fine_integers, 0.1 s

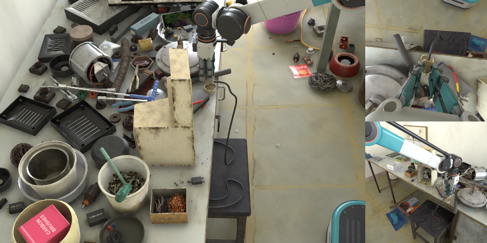R 802 -205 80, 0 0 -100, -3 100 0, 22. Camera 526 963 1114, 21 -65 -73, -96 -26 -5
80237,-20533,8011,-504,31381,20,2244

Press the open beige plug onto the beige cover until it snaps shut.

80235,-20534,8029,-507,31390,18,0
